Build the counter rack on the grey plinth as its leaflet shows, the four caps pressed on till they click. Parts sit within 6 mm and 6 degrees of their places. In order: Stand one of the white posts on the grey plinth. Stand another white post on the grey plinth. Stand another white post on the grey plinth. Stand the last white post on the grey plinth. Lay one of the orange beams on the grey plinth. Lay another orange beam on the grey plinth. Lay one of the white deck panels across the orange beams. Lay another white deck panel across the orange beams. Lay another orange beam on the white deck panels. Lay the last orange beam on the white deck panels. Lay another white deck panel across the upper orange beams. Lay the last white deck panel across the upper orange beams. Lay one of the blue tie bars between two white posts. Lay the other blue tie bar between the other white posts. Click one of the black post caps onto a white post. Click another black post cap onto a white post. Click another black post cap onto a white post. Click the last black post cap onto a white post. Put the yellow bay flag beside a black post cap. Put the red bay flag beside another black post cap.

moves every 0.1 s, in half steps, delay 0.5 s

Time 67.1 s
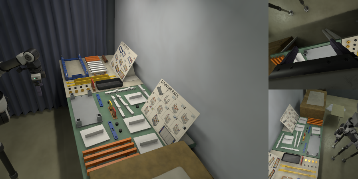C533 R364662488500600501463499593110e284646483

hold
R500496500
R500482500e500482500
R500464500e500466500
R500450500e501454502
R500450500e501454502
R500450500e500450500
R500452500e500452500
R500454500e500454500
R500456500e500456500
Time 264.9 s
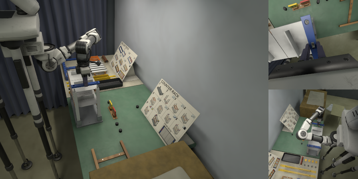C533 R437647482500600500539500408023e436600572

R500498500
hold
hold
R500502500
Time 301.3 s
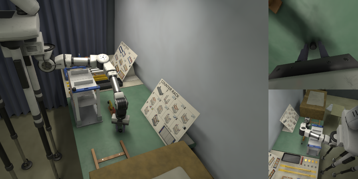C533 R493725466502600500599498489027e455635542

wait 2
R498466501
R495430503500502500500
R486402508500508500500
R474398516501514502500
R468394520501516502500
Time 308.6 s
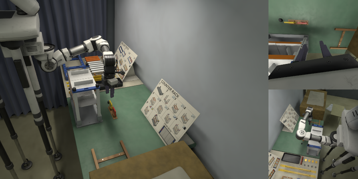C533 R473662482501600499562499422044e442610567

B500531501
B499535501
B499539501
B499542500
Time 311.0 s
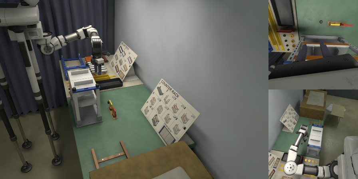C533 R444662551501600499563499422044e413610636

R514532495500506500500
R528566488500510500500
R540596484500514500500
R545602484500516500500
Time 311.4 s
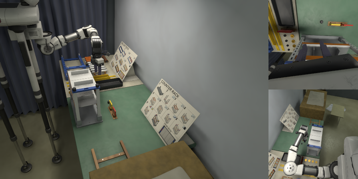C533 R444662551501600499563499422044e412610637

R545606484500518500500
R546608482500518497500
R546608482500518497500
R546606482499516498500
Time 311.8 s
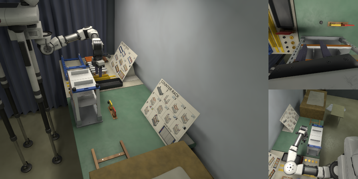C533 R446668551501600499560499420044e414613635

R540602484499514498500
R531596488499512498500
R519574492
R509550496
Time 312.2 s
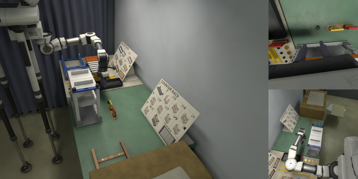C533 R456689547500600500551500414044e419624630

R503524500
hold
hold
hold
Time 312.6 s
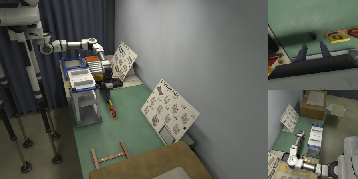C533 R464709544501600500541500409044e422635623

hold
R502522499502502499500
R500542497
R499548498
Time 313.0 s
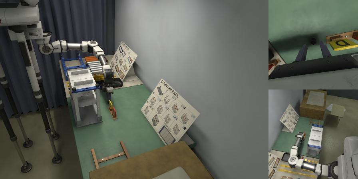C533 R465716544501600499540499409044e422638622

R500536500
R500518500
hold
R500500500
R500500500500502500460
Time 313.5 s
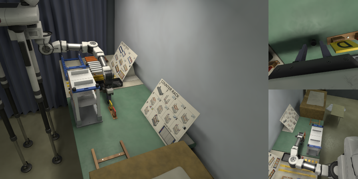C533 R465721544502600500540500408044e422641620

R500500500500502500460
R500500500500500500460
hold
R500500500500500500462
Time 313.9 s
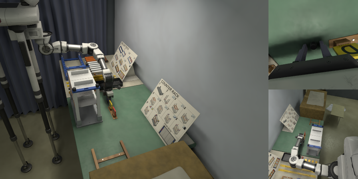C533 R465725544502600500540500408044e422642620

hold
hold
hold
hold
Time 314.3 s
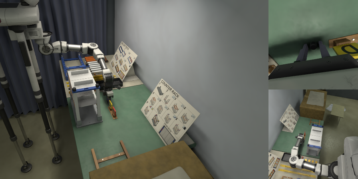C533 R465725544502600500539500408031e422642620

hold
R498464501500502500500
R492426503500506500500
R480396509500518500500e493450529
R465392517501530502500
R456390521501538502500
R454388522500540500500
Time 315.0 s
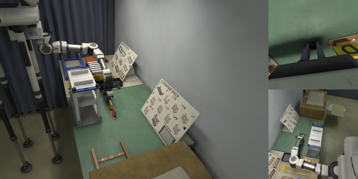C533 R465725544502600500539500408021e422642620

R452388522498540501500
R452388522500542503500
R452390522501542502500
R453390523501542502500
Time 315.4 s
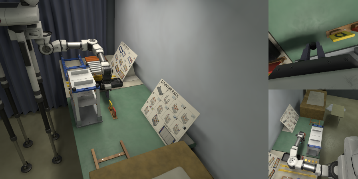C533 R461707545502600500528500404022e421633625

R453390523500542500500
R453388523498542501500e474462526
R452390522500542503500
R452392522500540503500
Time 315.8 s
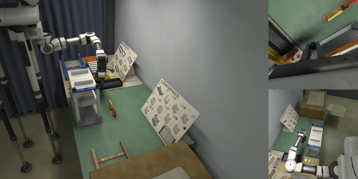C533 R452685550502600499501499400021e417621634

R448398517501542502500
R441406514500542500500
R431426506500542500500
R421448499501542502500
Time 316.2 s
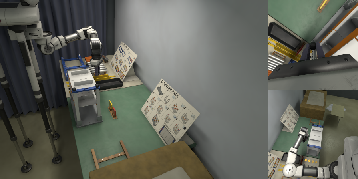C533 R442663554502600499472500404021e411611640

R409472488501542502500
R399492478500542503500e510506490
R390508472498542501500
R389520470500542503500
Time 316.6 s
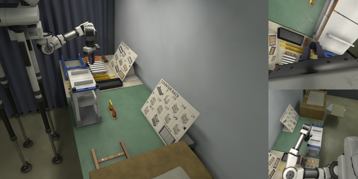C533 R431642558502600499446500416021e406604643

R395532471500538503500
R410540472500532503500
R441544482498520501500
R474542491498510501500
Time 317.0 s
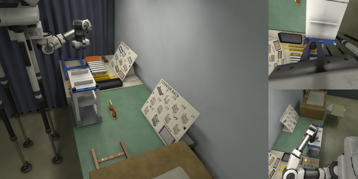C533 R414635556501600499424500435021e405602643

R493526497
hold
hold
R500500500
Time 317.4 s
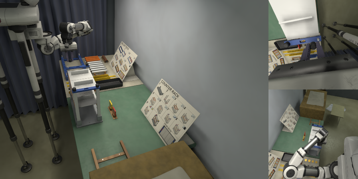C533 R393641550501600499410500457021e409603638

hold
hold
R500502500
R501508502
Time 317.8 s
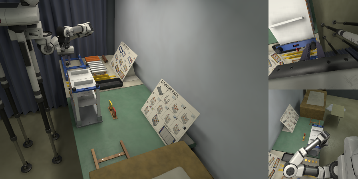C533 R390647549500600498408499461021e411605637

R501512502
R501512502
R500512500
R500512500
R500512500
R500512500e505512497
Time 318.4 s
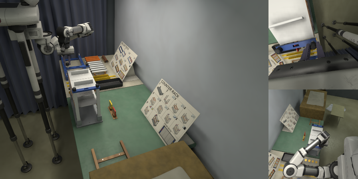C533 R390647549500600498408499461021e411605637

R500512500
R500512500
R500512500
R500516500
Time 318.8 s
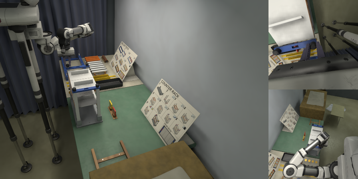C533 R390650549500600498408499461021e411606638

R500500500
hold
hold
hold
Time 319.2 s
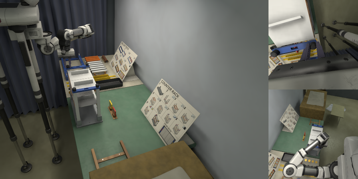C533 R390652549500600498408499460021e411608637

hold
hold
R500500500500500500512
hold
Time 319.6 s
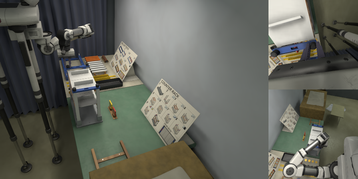C533 R390652549500600498408499460021e411607637

hold
hold
hold
hold
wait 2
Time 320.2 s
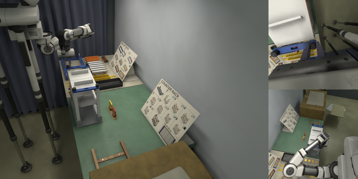C533 R390652549501600498408500461025e411607637

R512470499
R529442499501500502497
R562442498
R592464499
R613478501e490486507
R618482501e490476500
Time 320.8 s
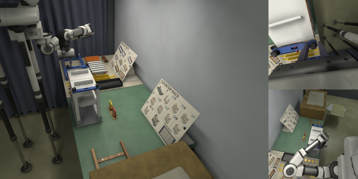C533 R390652549500600498408500461033e411607637

R618488498500498497500e500486490
R616500492
R613522484
R606542477502500499500
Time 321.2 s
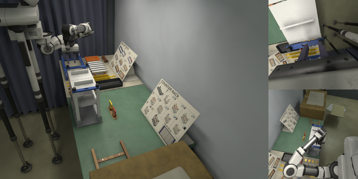C533 R401642549499600499408499461033e411606637

R590566469
R577582463
R565594460
R559596459
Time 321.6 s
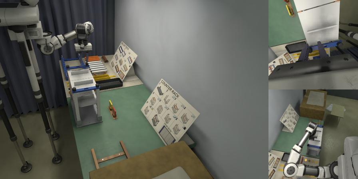C533 R427640548499600499408499460030e412605634

R556598458
R556598458
R555598457
R555598457
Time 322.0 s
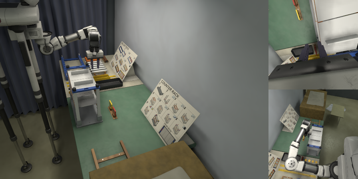C533 R444653542499600500408499460030e418612626

R555598457
R555598459
R548596464
R538590471
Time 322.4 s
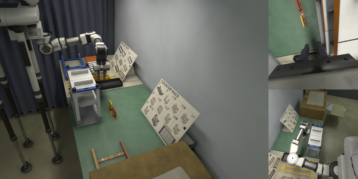C533 R456672535499600500408499460030e423621617

R521572481500498497500
R510552490
R502526496
hold
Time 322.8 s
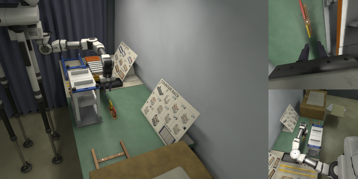C533 R466688527499600500408499460030e426628608

R500502500
hold
hold
hold
